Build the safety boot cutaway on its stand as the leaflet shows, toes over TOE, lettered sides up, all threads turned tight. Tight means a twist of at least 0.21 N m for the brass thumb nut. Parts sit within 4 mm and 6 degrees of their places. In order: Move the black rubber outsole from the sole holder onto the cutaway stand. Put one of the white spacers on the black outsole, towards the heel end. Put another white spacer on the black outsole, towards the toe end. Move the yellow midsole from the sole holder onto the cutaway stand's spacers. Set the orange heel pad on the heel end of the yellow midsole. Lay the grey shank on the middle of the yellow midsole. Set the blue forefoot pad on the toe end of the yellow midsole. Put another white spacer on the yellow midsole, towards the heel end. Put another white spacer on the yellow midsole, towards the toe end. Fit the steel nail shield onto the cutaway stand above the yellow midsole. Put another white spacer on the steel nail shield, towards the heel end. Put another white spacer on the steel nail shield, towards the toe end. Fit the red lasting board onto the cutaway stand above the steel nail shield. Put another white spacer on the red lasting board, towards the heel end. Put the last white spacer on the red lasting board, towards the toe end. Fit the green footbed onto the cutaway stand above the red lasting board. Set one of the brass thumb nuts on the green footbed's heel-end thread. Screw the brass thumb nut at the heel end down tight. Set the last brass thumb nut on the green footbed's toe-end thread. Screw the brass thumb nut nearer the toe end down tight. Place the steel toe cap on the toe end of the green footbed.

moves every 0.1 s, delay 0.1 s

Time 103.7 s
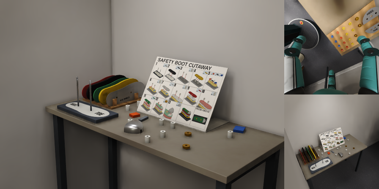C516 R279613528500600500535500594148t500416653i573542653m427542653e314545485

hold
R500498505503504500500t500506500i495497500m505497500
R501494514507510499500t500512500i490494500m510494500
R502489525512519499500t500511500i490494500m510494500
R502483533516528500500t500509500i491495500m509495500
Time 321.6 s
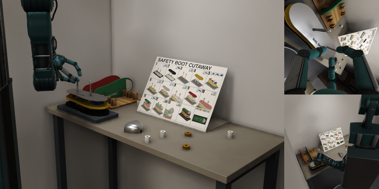C516 R426602693572566522568439460033t500475653i521512653m479512652e406589618

R526476535510507505500
R523488544505507506500
R519497550503507508500
R514505550502507510500
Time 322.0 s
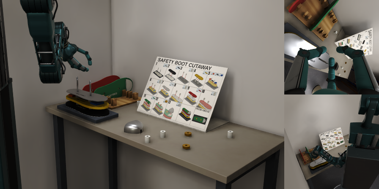C516 R435593706568569523569450447033t500475653i521512653m479512652e410584630

R509511546501506511500
R505512536500505510500
R502509524500504508500
R500506512
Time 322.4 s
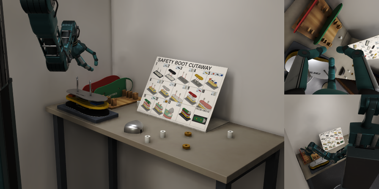C516 R440597726559579517569461439033t500475653i521512653m479512652e415574644

R500502504501500502500
hold
hold
hold
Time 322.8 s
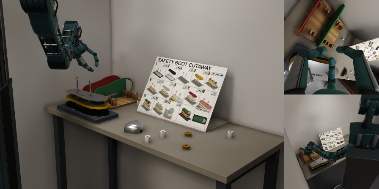C516 R440598728557580517570464438033t500475653i521512653m479512652e416572647

hold
hold
R499501501
hold
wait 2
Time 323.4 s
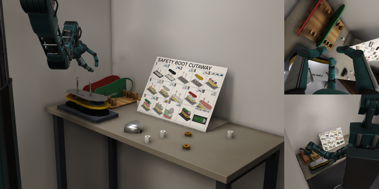C516 R440599728557580517570464439033t500475653i521512653m479512652e416573647

B503500501
B512500504
B525500509
B538500513
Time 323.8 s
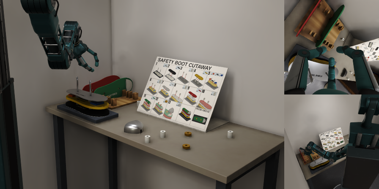C516 R441598728557580518570463439033t500475653i521512653m479512652e417573647

R505501500 B549501517
B558501520
B564501523
B567501522
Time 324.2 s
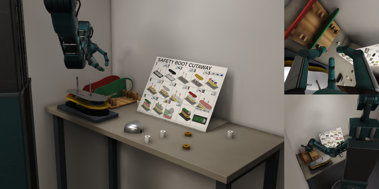C516 R455598732556580521573464442033t500475653i521512653m479512652e433573649

B567502524
B564502522
B558501519
B549501514
